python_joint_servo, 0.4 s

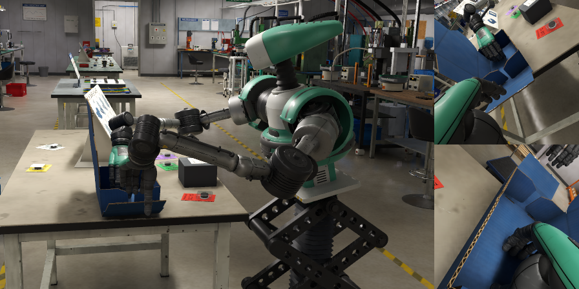R joints 80 33 -64 82 95 -72 -50, 570 -53 18, 4 1 -100, 1 100 1, 51, tips 15 13 124, 21 80 126, 4 80 125, -13 81 121, -28 83 109. L joints 76 52 -37 68 106 -100 -73, 563 323 108, 1 -12 -99, -4 99 -12, 96, tips 15 13 123, 21 -106 124, 4 -106 125, -13 -107 122, -28 -103 103. Torso joints 156. Base. Camera 705 1524 494, -25 -95 -20, -97 25 3
right.servo_j([1.401, 0.580, -1.119, 1.430, 1.662, -1.255, -0.869])
right.gripper.move(0.051)
right.move_thumb(0.015, 0.013, 0.124)
right.move_index(0.021, 0.080, 0.126)
right.move_middle(0.004, 0.080, 0.125)
right.move_ring(-0.013, 0.081, 0.121)
right.move_little(-0.028, 0.083, 0.109)
left.servo_j([1.323, 0.910, -0.653, 1.182, 1.858, -1.753, -1.275])
left.gripper.move(0.096)
left.move_thumb(0.015, 0.013, 0.123)
left.move_index(0.021, -0.106, 0.124)
left.move_middle(0.004, -0.106, 0.125)
left.move_ring(-0.013, -0.107, 0.122)
left.move_little(-0.028, -0.103, 0.103)
torso.move(0.156)
base.move(0.000, 0.000, 0.000)

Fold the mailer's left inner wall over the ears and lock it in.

right.servo_j([1.388, 0.569, -1.140, 1.413, 1.640, -1.247, -0.877])
right.gripper.move(0.059)
right.move_thumb(0.016, 0.011, 0.124)
right.move_index(0.022, 0.089, 0.126)
right.move_middle(0.005, 0.080, 0.125)
right.move_ring(-0.013, 0.080, 0.121)
right.move_little(-0.027, 0.083, 0.109)
left.servo_j([1.236, 0.898, -0.631, 1.166, 1.888, -1.693, -1.335])
left.gripper.move(0.079)
left.move_thumb(0.015, 0.001, 0.124)
left.move_index(0.021, -0.088, 0.126)
left.move_middle(0.004, -0.093, 0.125)
left.move_ring(-0.013, -0.094, 0.122)
left.move_little(-0.028, -0.090, 0.109)
torso.move(0.155)
